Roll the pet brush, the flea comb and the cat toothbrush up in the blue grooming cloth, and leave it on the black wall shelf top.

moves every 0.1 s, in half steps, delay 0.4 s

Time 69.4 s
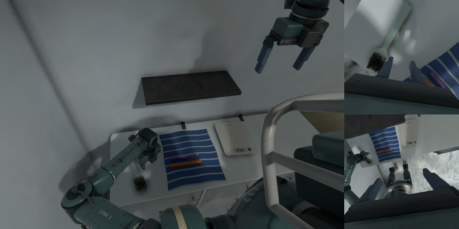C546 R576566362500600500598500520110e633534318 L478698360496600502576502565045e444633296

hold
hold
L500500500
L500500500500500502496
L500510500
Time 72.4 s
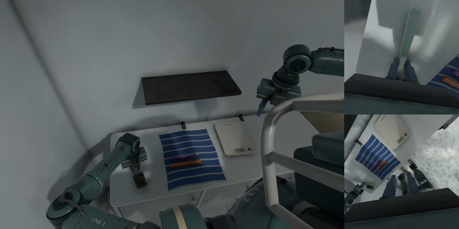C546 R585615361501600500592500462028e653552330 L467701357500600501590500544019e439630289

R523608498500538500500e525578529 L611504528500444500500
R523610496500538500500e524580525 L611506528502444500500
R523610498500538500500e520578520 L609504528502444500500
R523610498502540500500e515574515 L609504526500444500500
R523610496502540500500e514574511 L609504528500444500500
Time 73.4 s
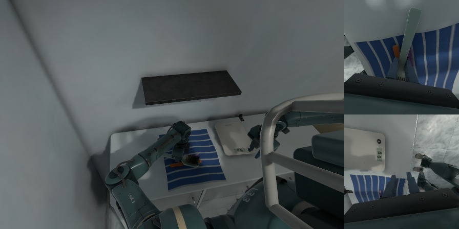C546 R597674360500600500545500410028e664587343 L520699371500600499519501598019e467642314

R506530499500510500500 L525500507502488498500
R502510500500504500500
R500502500 L500498500500498500500
L500500500
hold
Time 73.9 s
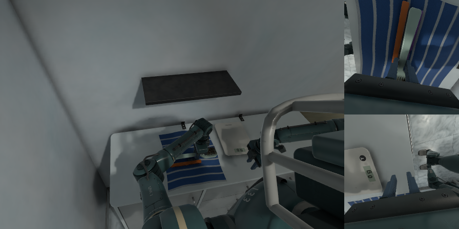C546 R602696359500600500519500402028e666605343 L540700376500600500482500598019e487645322

hold
L500512500
L500528498
L501532496e503504495
L500524498
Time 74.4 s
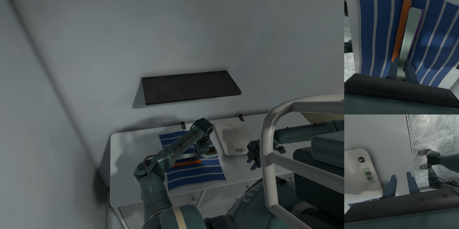C546 R602696359500600500519500402028e666605343 L541700376500600500481500598019e487645322

L500512500
L500506500500500500510
hold
hold
hold
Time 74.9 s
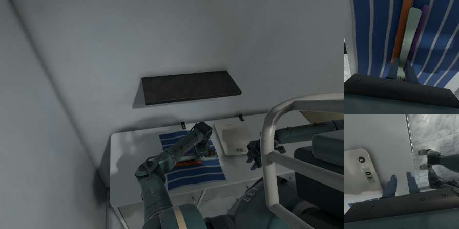C546 R602696359500600500519500402028e666605343 L541706375500600500481500598019e488646321

hold
hold
hold
L500486500
L498472498
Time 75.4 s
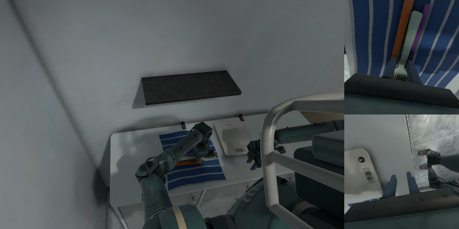C546 R602696359500600500519500402028e665605343 L541706376500600500481500598029e489646321

L494458491
R498500500 L486454479
R485502495 L469468453
R467504489 L451490427
R438506481 L440508412
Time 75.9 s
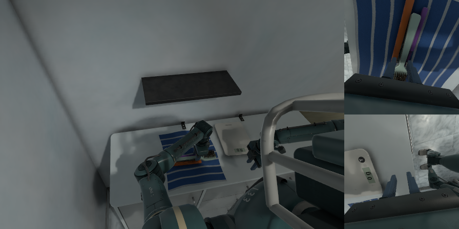C546 R602696359500600500519500402028e666605343 L540702375500600500481500598029e488645321

R415510475 L437512410e417510438
R408512471e427540536 L442512415
R410512472e449588512 L447510420
R418512473e462626488 L453510427
R426512475e460624478 L459508439498500500500
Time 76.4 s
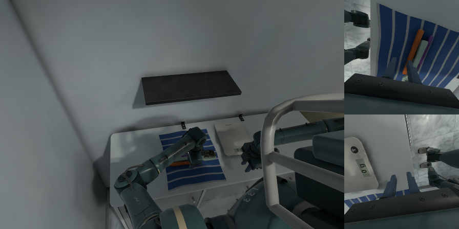C546 R590698355500600500519500402028e656607350 L528698357500600501481499598029e468648310

R443508480e461588480 L470506457
R465504489e476546489 L484504478
R486502497e491516496 L495502493
hold
hold
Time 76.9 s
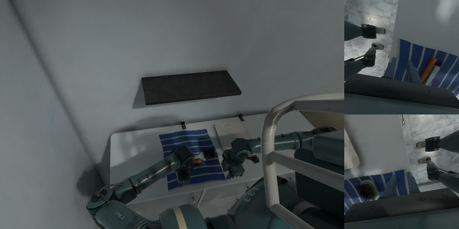C546 R569700349500600499518499402028e643633348 L516700340500600500481500598029e454647296

hold
R500516502 L499516504
R500532502 L498532508
R500540500 L499542506
R502540500 L499540506
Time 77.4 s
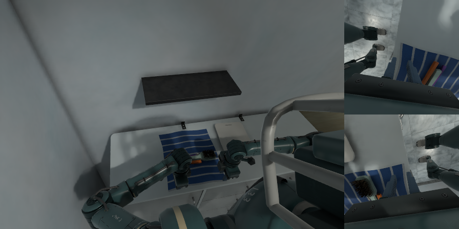C546 R567701348500600500518500402028e642635348 L515700339500600500481500598029e453647295

R502532502 L500532502
R500520500 L500520500
R500512498 L500510500
R500512498500500500490 L500508500500500500490
L500508498
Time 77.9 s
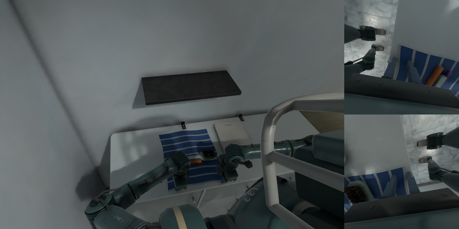C546 R567710349500600500518500402027e641639346 L515709340500600500481500598029e455650294

R501510494498500500490 L501508494498500500490
R504510493498500500491 L502508492498500500490
R504510493498500500492 L500508492498500500493
R504512493 L500508490498500500495
R504512493
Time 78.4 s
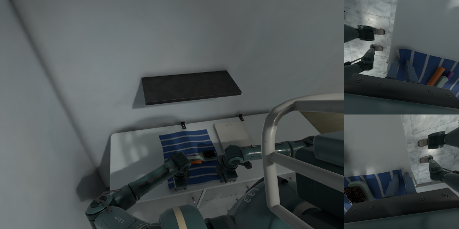C546 R567710349500600501518501402016e641639346 L515710340500600501481499598015e455650294

Re502512492
hold
hold
R505510487 L500506488
R507506477e506514489 L502504480
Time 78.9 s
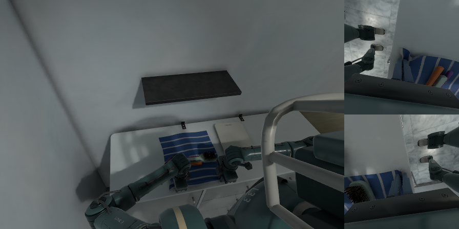C546 R567710348499600501518501402007e641640345 L515710339501600501481499598002e455650293

R509502465e510522482 L503500466
R511496457e514532472 L504494458
R510486461e512534470 L506484460
R506476473e509528473 L506474471
R500460498e501514486 L501460494
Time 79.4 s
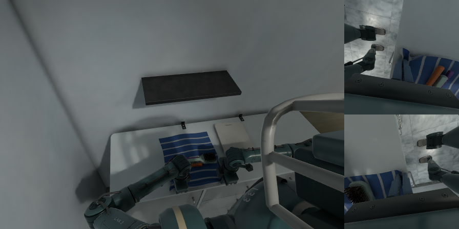C546 R568710345500600501519501402007e642641344 L516710337501600501481499598002e455651293

R495448524 L496450520
R491448547 L491450543
R488456561 L491456557
R486468571 L486468569
R487480575 L485480575e512478541
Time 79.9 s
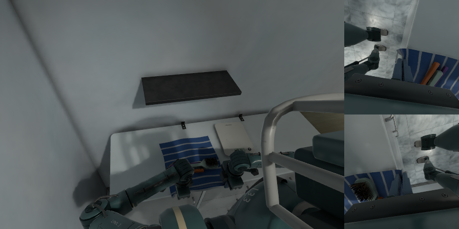C546 R569701341500600500518500402007e645648339 L517701332500600500481500598002e452649291

R487496575 L485496575
R485508573 L485508573
R488518569 L488518569
R489522565 L489524565
R491524553 L489526555
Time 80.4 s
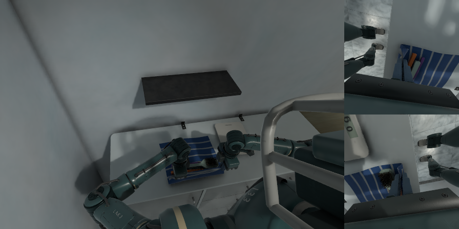C546 R565694359500600500518500402007e639643345 L513694349500600500481500598002e455644301

R491520543502500500521e480492510 L491524543500500500526
R493516533e482492509 L493522533
R496512528 L495518525
R496508520500500500500 L496510520
R496502518 L496504518
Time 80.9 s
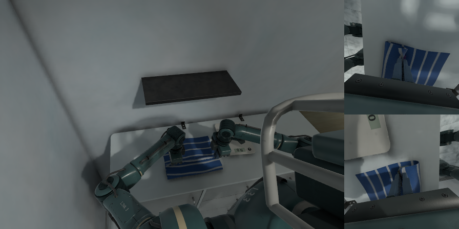C546 R563699373500600500518500402007e634642347 L511699364501600500481501598002e460644307

R494504527 L494504527502500500500
R493508544 L491508543
R487508563 L487506563
R484502580 L486500579
R483498593 L483494595
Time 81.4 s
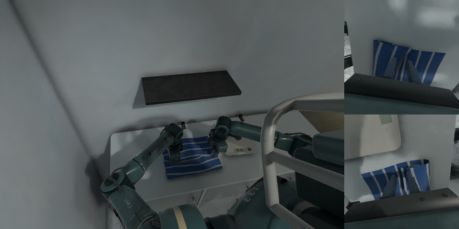C546 R561701380500600500519500402028e630641348 L509702370501600499482501598028e464644310

R483494596 L481490596
R487494577 L485490575
R490494551 L490492549
R495496525 L495496525
hold
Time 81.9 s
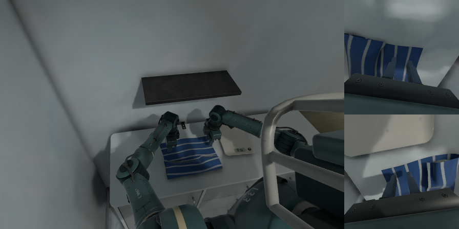C546 R558702400500600499518499402028e617637351 L506703390501600500481501598028e475640320

hold
hold
hold
R502518498 L501518494
R503534496 L502536490
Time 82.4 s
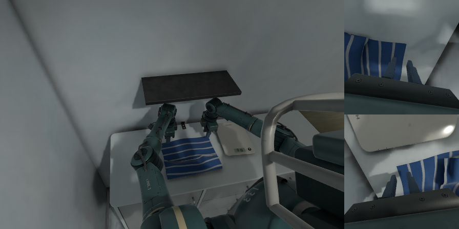C546 R556701409500600500519500402028e603632352 L504701399501600500482500598028e485634327

R501540496 L500542492
R500536500 L501534496
R500526500 L500524498
R500514500 L500514500
R500506500 L500510500
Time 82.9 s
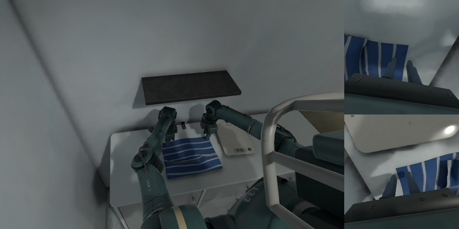C546 R556707408500600500519500402028e601634351 L504707398501600500481500598028e486637326

R500508500500500500490 L500510500500500502490
R500508498 L501510496
R501508494500500500490 L501510494500500500490
R503508495500500500491 L500510492498500500491
R504508493500500500493 L500510492498500500492
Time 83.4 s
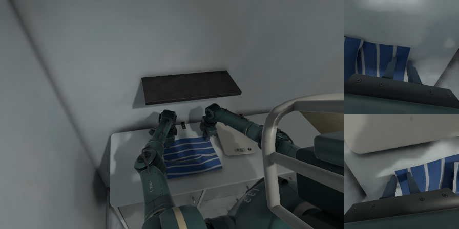C546 R556710408500600500519500402023e598634350 L504710398500600500482500598026e488637326

R504508493 L500510492498500500495e489502496
R504508493 L500510490e487502495
hold
hold
hold
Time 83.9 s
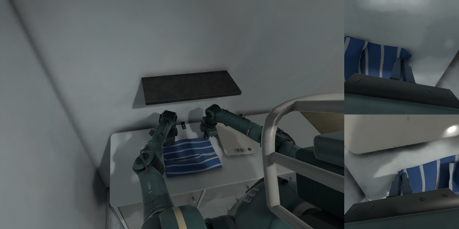C546 R556710407500600501519501402006e602636350 L505710396501600500482500598003e486638325

hold
R504498493504500501500e529500506 L498498491504500503500
R503484486510500502500e558504508 L499486485509500504500
R504464478516500501500 L502464482518500504500
R506448471522500502500 L505446476524500503500
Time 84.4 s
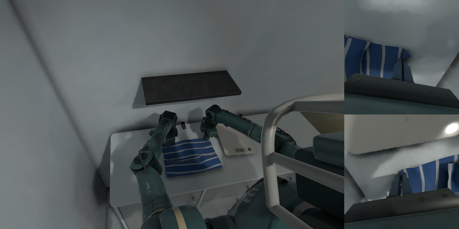C546 R556710406500600501519501402006e603636350 L505710396501600500482500598003e485638325

R507438463525500505500 L507434467526500503500
R508430453525500505500 L509430455525500505500
R508426442524500505500 L513426445524500505500
R510430433520500504500 L515430436520500504500e445490460
R513440425516500503500e552488494 L515438425516500503500e452488464
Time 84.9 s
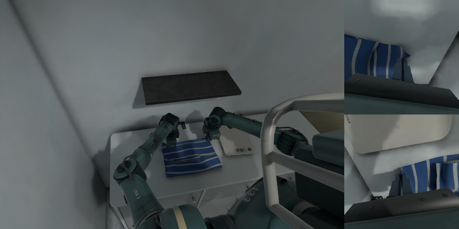C546 R557701401498599515519515403007e618637351 L505701391498599515482485597003e473640319

R515452415508500502500 L517452418508500502500e462494466
R515468407502500500500 L519468408502500500500e470500467
R515486405 L521484404e476508467
R515504405 L521502404e480512465
R516520409e515536475 L519518408e485516464
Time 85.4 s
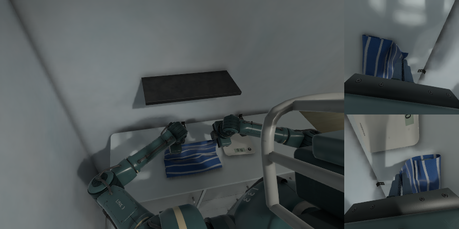C546 R561684384494594533517534407006e637635350 L508683375494594533483466592003e457639307

R515538417e512558460 L517534416e489520463
R512554431500498500500e510566451 L515552425e499538455
R508564449e509562447 L511564445e509554445
R505570464e508562442 L507574463e516560440
R502568482e503554444 L504572480e519552445
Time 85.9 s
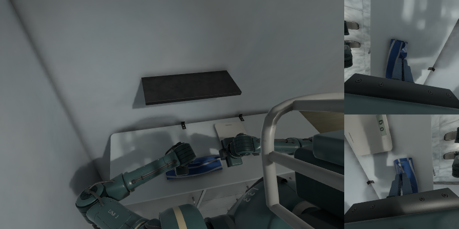C546 R566685358494594534517534408006e644643343 L514684348494594534483466592003e450642296

R501564496e501542453 L501564496e519540457
R500550502500500500517e499530465 L500550502500500500521e517530469
R499532504e499520475 L501532504e513520478
R500514500e500514482 L502514500e509514484
R501500494e499512484 L501500494e505510485
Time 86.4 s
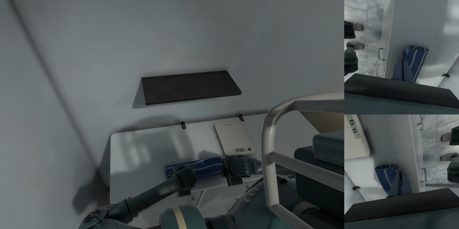C546 R567700350494594534517534408006e646655331 L515700339493594533482466592003e453653285

R502486490498500500500e497514485 L502486490498500500500e502506492
R500468490494500499500e492514488 L502468490494500499500
R498458502484500499500e481508502 L501458504487500495500
R493452525474500497500 L499452526477500493500
R484458548467498503540 L505460554471502484540
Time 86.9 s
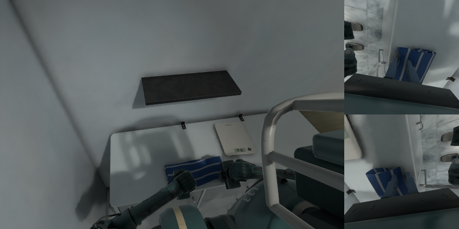C546 R567705349494594533517534408023e645661323 L515705338494594533482467593024e456659278

R471472564465498513540 L517472577471502474540
R467486563467498520540 L523486580475502471540
R471494555473498521540 L522494572483502472540
R480496541483498515540 L516498550490502480540
R490498520493500507533 L509498524496502491534
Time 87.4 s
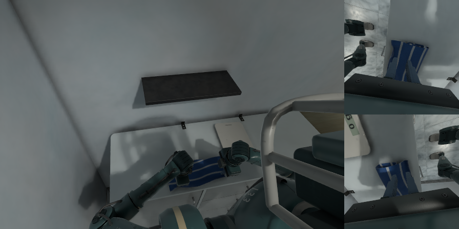C546 R565695355492599513518515403029e640661327 L516695346503599516481485597028e458657287

R497500505 L503500507498500498500
R500502500
hold
hold
hold
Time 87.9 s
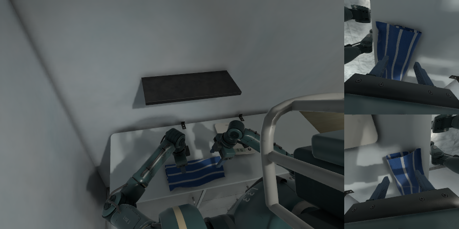C546 R559694366480598496518500402074e634659333 L521693359520598503482501598073e465656298

R500516502 L500514502
R502532502 L499532506
R500548502 L499548506
R500552502e504506491 L499554504
R500548502 L500550502
